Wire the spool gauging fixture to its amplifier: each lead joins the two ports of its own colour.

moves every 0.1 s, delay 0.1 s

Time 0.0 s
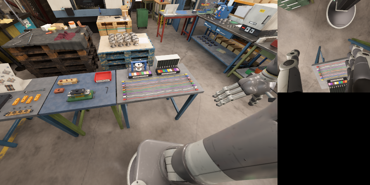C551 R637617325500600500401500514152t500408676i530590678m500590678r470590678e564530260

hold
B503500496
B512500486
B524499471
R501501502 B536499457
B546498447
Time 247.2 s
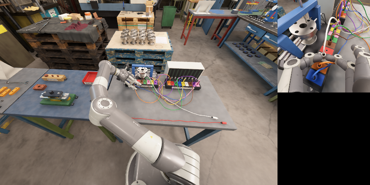C551 R490656410574563523529501404007t500484659i530595676m500514661r470594676e461599299

Rt500524482m500463470
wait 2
R500504500
R500505500
R500505500
R500506500
R500507500
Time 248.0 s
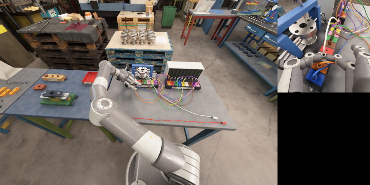C551 R490656411574563524529501404007t500484659i530595676m500514661r470594676e461599299

R500507500
R500507500
hold
R500506500
hold
R500506500499500500500
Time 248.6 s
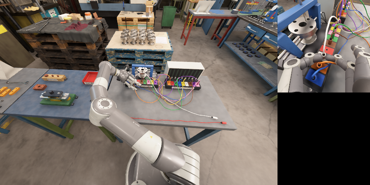C551 R490657411574563524530501404007t500484659i530595676m500514661r470594676e461599299

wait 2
R500505500
R500504500500500500500t500518488i500508496m500471479r500508496
R500503500t500505495i500519490m500489492r500517491
R500502500t500496499i500522486m500503498r500527483
R499501500t500495499i500520486m500505499r500522484
R498499499t500495500i500511491m500506500r500513490
R497492499i500509492m500504500r500504496
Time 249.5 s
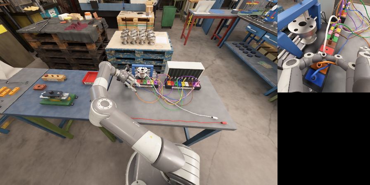C551 R490657410574563524530501404013t500481658i530618663m500517660r470621660e461600298

R496486499m500501500r500505496
R495480498i500503497
R495475498i500505496r500503497
R498468499r500501499
R502461501t500501500i500503497
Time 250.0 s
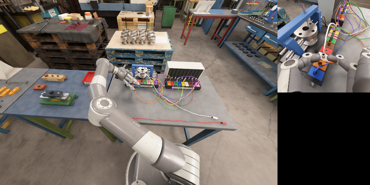C551 R488647409574563524530501405017t500479658i530623658m500519660r470625657e462594298

R504450501
R508443499
R521448491499502501500
R535459482499503501500
R546477475499504501500
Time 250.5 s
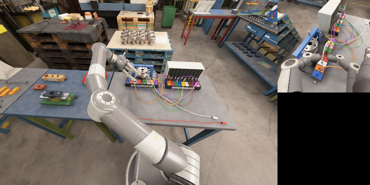C551 R495620407573564522528501404016t500479658i530625656m500519660r470625657e467580294

R551494470498504502500
R553502468498505502500
R554503467499505501500
R554503467499505501500e509477479
R553503468498505502500
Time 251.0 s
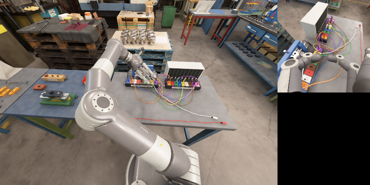C551 R523617390572567515521499402016t500479658i530625656m500519660r470625657e470565280

R554503468498505502500
R554503468498505502500
R554502467498505501500
R554502468498505501500e515483492
R554503468499505502500
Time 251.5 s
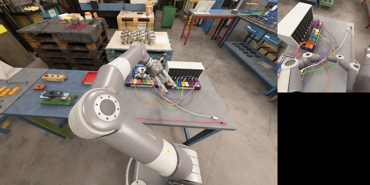C551 R553619372571570507513497401016t500479658i530625656m500519660r470625657e478555273

R554503468499505502500
R554502468498505501500e516486498
R553502468498504501500e518485501
R554502468498504502500e519486503
R554502468499505502500e520488505
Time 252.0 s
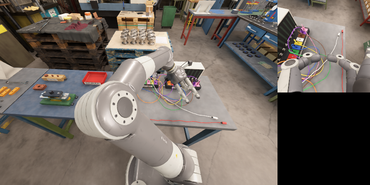C551 R582621354568574499505494400016t500479658i530625656m500519660r470625657e488546272

R554505469499505501500e521489508
R553510469498504501500e522489511
R551518470498504501500e523491515
R547526472499503501500e524493519
R541534476500502500500e522496523
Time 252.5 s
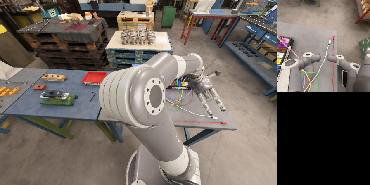C551 R611627337564576491497491400016t500479658i530625656m500519660r470625657e502540279

R535539479500502500500
R529543483
R524546487e513512539
R518542489e510515537
R513533492
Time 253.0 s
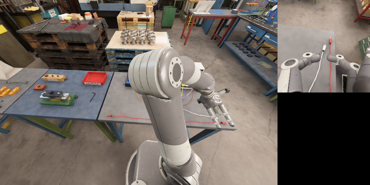C551 R628650327564576489495490401016t500480658i530625656m500519660r470625657e511544298

R509523495
R506514498
R502507499
hold
hold
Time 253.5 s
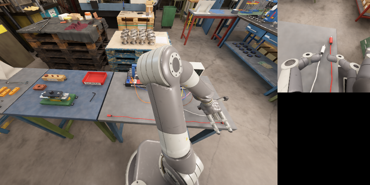C551 R632659325564576490495491401016t500480658i530625656m500519660r470625657e514546304

hold
R504503500500503500500
R507506500500506500500
R509509500500508500500
R510511500500509500500
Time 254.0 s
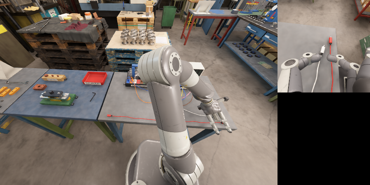C551 R634661325563576486489491401016t500480658i530625656m500519660r470625657e516549309

R511512500500510500500
R512513500500511500500
R509513500501508500500e508516521
R505513500501504501500e505513516
R502511499500502501500e503509510
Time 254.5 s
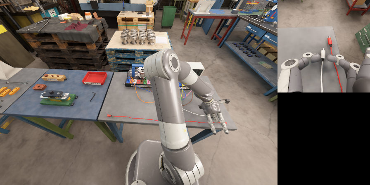C551 R639668324560576476473491404016t500480658i530625656m500519660r470625657e520557319

R501509500e503506505
R500506500e502503503
R500504500e501501502
Re501500501
hold
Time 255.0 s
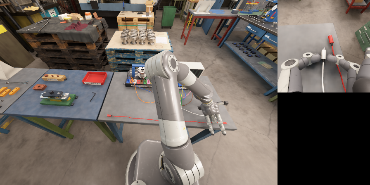C551 R640672324559577475471491405016t500480657i530625656m500519660r470625657e521560323

Rt500499501
hold
Rt500503501m500496500
Rt500504501
Rm500495500
Rt500504500m500495500
Rt500502498i500499501m500494497r500499501
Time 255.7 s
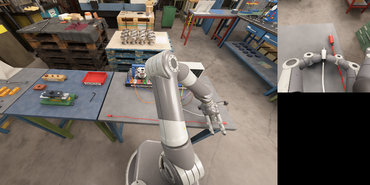C551 R640672324559577475471491405010t500483658i530625656m500516660r470625657e522560323

Rt500511493i500493506m500481488r500495504
Rt500518487m500470477r500493506
Rt500521486i500492506m500467474r500493506
Rt500522485i500492506m500465473r500492506
R499500499i500492506r500492506
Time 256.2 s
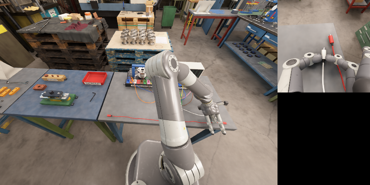C551 R640672324559577475471491405008t500484657i530618662m500514660r470619662e522560323

R499498499i500492505r500492506
R499493500i500492505r500492505
R497488501t500520487i500492505m500469477r500492505
R495484502t500517489i500492505m500473481r500492505
R494482502t500514492i500492505m500478486r500492505
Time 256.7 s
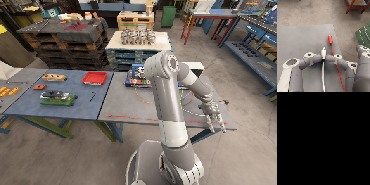C551 R638668324559577475471491405007t500484658i530605671m500514660r470605671e519558320

R494481502t500510494i500491504m500482489r500492504
R493483502r500497502
R494488502
R497493501i500498501r500500499
R499497501r500503498
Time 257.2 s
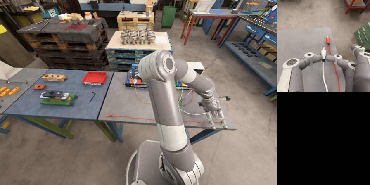C551 R635660325559577475471491405007t500484658i530595676m500514660r470599675e515555315

R500499500r500502499
Rr500498501
Ri500501500r500498501
R500499500
R498494503502501502500e505492492
R497488506503502504500e509485485
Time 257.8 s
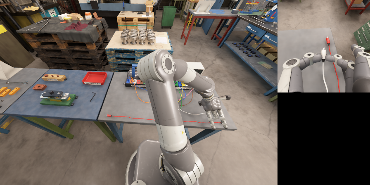C551 R635658326558578475471492405007t500484658i530595677m500514660r470598675e515553313

R495479510505503507500e514478478
R493470515508504511500
R491460521510506515500t500512493m500480488
R490454524512507517500t500514492m500477485
R488454529514507519500t500516490m500474482
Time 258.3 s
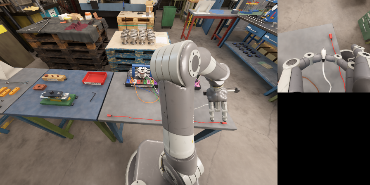C551 R630640336538591485463500407007t500484658i530595677m500514660r470599675e526539298

R488456531514508520500t500518488m500471479
R489463535514508520500t500520486m500468475
R489471539514508520500t500522484m500465472
R489480543514507520500
R490487546515507520500t500523484m500464472r500499500
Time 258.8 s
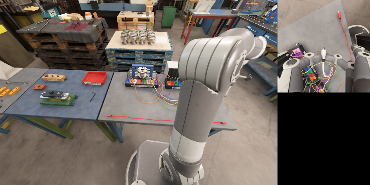C551 R623623353505600504450507414007t500484658i530595677m500514660r470599675e538536294

R491493548515508520500
R491495549515508520500
R490496549515508520500m500464471r500498501
R490497549515508519500
R490497549516508519500
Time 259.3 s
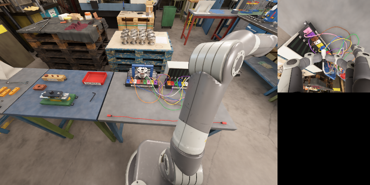C551 R617619380473591531435507424007t500484658i530595677m500514661r470597676e551543306

R490499549516508520500
R490509548515508519500
R491523544514507518500
R493541530510505512500
R498554514506502506500
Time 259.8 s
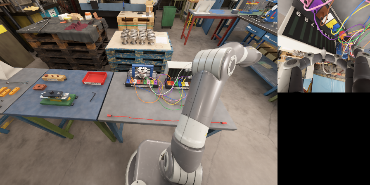C551 R611627406451566557424500435007t500484658i530595677m500514661r470596676e562555318

R499557502503497503500
R501554495501491501500
R501537491501485500500
R501519490500481500500t500524483r500499500
R501509491500482500500
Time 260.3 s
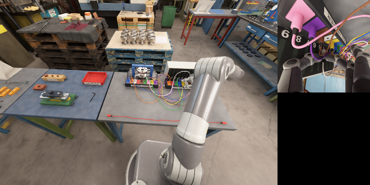C551 R610649404438563547439500420007t500484658i530595677m500514661r470595676e575567325

R501507494500486500500
R500504496500491500500t500523484m500465472r500499500
R500502497500495500500t500520487i500497501m500469477r500496502
R500501499t500517489i500495502m500473482r500492503
R500501500500499500500t500514492m500478486
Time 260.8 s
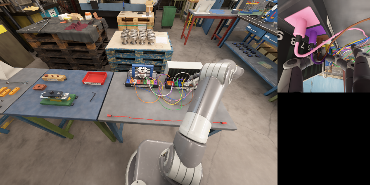C551 R610651402432563537453500412007t500484658i530592678m500514661r470591678e581572326

Rt500512493m500480488r500499500
Ri500501499r500504499
hold
R499502500i500503498r500504498
R499505500500500501500
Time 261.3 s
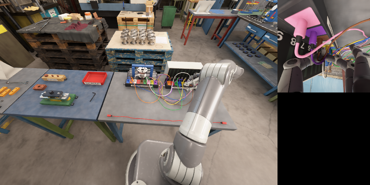C551 R610652402431563537453500412007t500484659i530592677m500514661r470592678e581572326

R500506500
R500506500500500501500
R499506500
R500505500
R500504500
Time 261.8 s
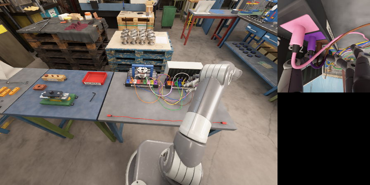C551 R610655402430562536453500412007t500484659i530593677m500514661r470593677e582574327

R500504499
R500504499
R501504499t500514492i500501500m500478487r500501500
Rt500516490m500475483
R501503499t500518488i500501500m500472480r500501500
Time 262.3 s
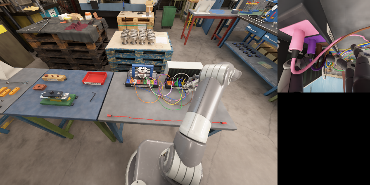C551 R610656402430562537453500412007t500484659i530594676m500514661r470594676e582575327

Rt500520486m500469477
Rt500522485m500466474
Rt500524482m500463470
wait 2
R500503499
R500504499
R500505500
R500506500
R500507499
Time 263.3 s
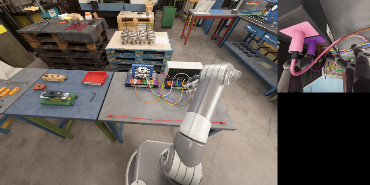C551 R610656402430562537453500412007t500484659i530595676m500514661r470595676e582575327

R500508499
R500508500
R500508499
hold
hold
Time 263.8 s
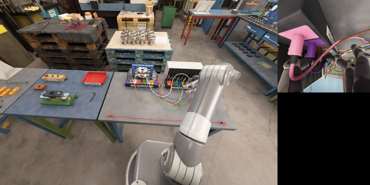C551 R610658402430562537453500412007t500484659i530595676m500514661r470595676e583576328

R500505499499500500500t500522485i500503499m500466474r500503499
R500504499t500512491i500514492m500479486r500514492
R500503499t500500497i500521488m500497496r500517491
R500502500t500495499i500521487m500505499r500520487
R500501500i500517487r500517488
R501498499t500495501i500510491m500506501r500512490
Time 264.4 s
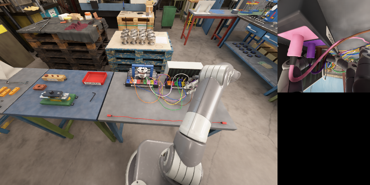C551 R610658402430562536453499412012t500481657i530620661m500516659r470617663e582576327

R502493498t500498501i500505496m500505501r500507494
R504487497i500503497
R505480497i500505496m500501500r500505496
R504474498t500501500m500499500
R498469502m500498500r500502498
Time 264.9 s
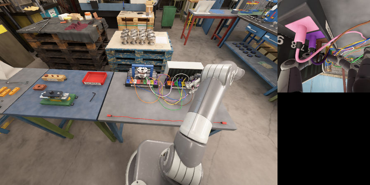C551 R612649401430562536453499412019t500478659i530624657m500520660r470624657e583572325

R491464505t500501499
R485456508
R483448508500500499500
R486446501498498494500
R491452491496497489500
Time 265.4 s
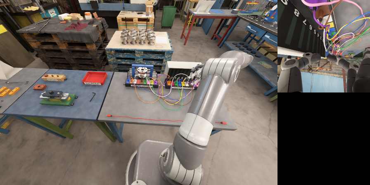C551 R605624403433565535454500411016t500479658i530625657m500519660r470624657e575561320

R502470478494496484500
R511489468493494480500
R516499463492494478500
R517501462492494477500
R516502462492493477500
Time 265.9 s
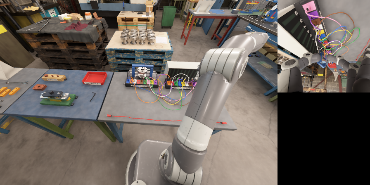C551 R611617386459589521463505407016t500479658i530625657m500519660r470624657e562548310

R517503462491493477500
R517504462491494476500
R516503462491494476500
R516503462491494476500
R516504462491494476500e473486475
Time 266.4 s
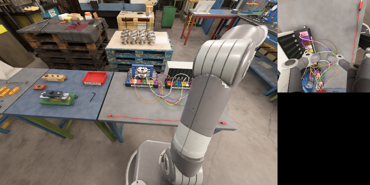C551 R621619365500600504476504403016t500479658i530625657m500519660r470624657e548538297

R516504462491494477500e475487472
R515505462491495477500e481487468
R516507461491495477500
R516510462491495478500
R516519460492495479500
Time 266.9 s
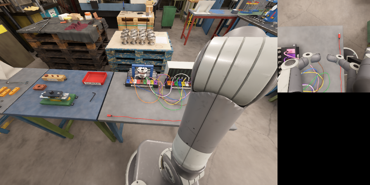C551 R630621345537593493486498401016t500479658i530625657m500519660r470624657e540532283

R517530458493495480500
R516540460494496484500
R513546465496497489500
R509549470497499494500e477512539
R508548473498500497500e475519552
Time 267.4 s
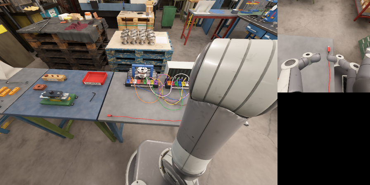C551 R639640325562578489492492401016t500479658i530625657m500519660r470624657e536530277

R507542479e481522550
R505533484e489520540
R503522488e494514526
R502513493e498508515
R501506497e500504507
